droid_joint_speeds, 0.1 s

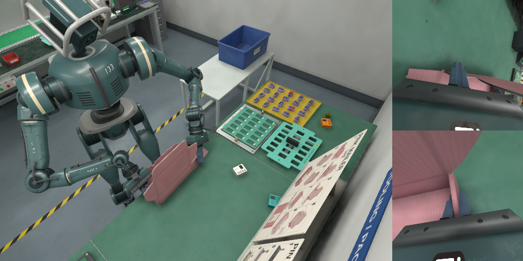R joints 42 25 -77 107 9 -72 63, 465 -14 827, 64 20 -74, 30 -95 1, 9. L joints -3 51 -18 121 38 -54 63, 437 251 846, 60 -27 -76, 27 -82 50, 0. Torso joints 419. Base. Camera 991 -72 1755, -58 33 -74, 55 84 -6

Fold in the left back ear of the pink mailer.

[0.00, 0.00, 0.00, 0.00, 0.00, 0.00, 0.00, 0.93, -0.43, 0.06, 0.13, 0.37, -0.26, 0.01, 0.22, 1.00, -0.001, 0.000, 0.000, 0.00]
